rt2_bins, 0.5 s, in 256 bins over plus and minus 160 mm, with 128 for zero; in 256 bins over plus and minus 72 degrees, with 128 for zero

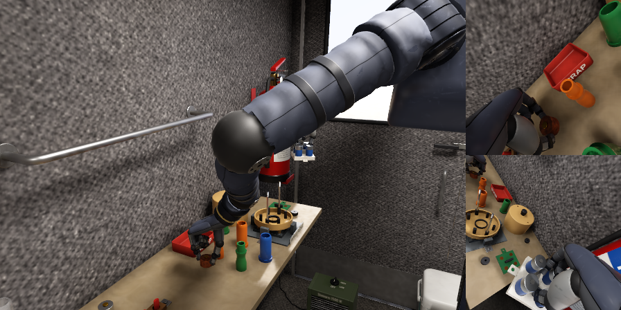R 486 -294 977, 0 0 -100, 80 60 0, 13, tips 16 28 124, 15 65 125, 6 45 62, -10 43 56, -22 42 51. L 493 276 809, -1 17 -99, -99 -12 -1, 15, tips 15 -25 124, 15 -67 125, 6 -45 63, -10 -43 56, -22 -42 51. Base. Camera -20 852 1305, 57 -78 -27, -81 -58 -2

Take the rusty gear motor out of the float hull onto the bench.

0 128 128 128 128 128 128 255 128 128 128 128 128 128 128 128 128 128 128 128 128 128 128 129 128 126 128 128 128 255 128 128 128 128 128 128 128 128 128 128 128 128 128 128 128 128 128 128
